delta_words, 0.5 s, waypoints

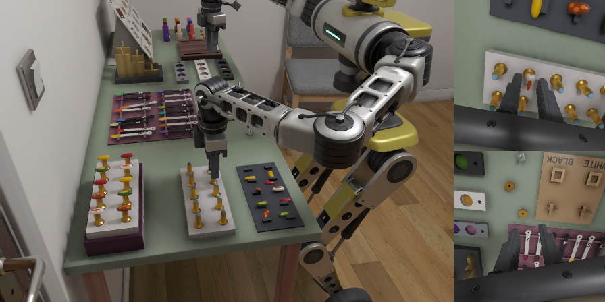R -48 453 1263, -1 100 0, 49 0 -87, 27. L -27 577 745, 1 100 -1, 17 -1 -98, 23. Base. Camera 636, 0 57 82, 100 -1 0

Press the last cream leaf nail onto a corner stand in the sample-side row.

R down 1 near 1 tipleft 1 L right 12 up 14 near 2 tipaway 0 open 2 B500500500
